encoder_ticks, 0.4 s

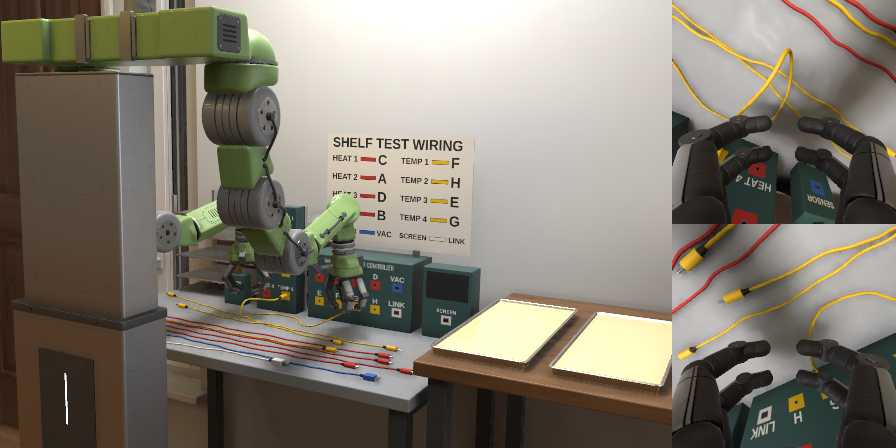R joints -4 12 24 70 132 127 80, 565 -172 863, 7 -4 -100, 52 86 0, 25, tips 19 -20 131, 18 20 131, -18 20 131, -18 -20 131. L joints -8 11 30 63 134 125 80, 570 137 867, 7 3 -100, -44 90 -1, 25, tips 18 20 131, 18 -20 131, -18 -20 131, -18 20 130. Torso joints 762. Base. Camera -1061 -1027 1351, 87 48 -14, 48 -88 1
1998,2179,2326,2842,3553,3496,2955,25,19,-20,131,18,20,131,-18,20,131,-18,-20,131,1955,2169,2393,2769,3573,3469,2956,25,18,20,131,18,-20,131,-18,-20,131,-18,20,130,762,0,0,2048

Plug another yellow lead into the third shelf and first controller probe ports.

2026,2171,2313,2866,3528,3544,3172,27,19,-21,131,18,21,131,-18,21,131,-18,-21,131,2025,2163,2388,2789,3542,3521,3123,27,18,21,131,18,-21,131,-18,-21,131,-18,21,130,762,0,0,2048
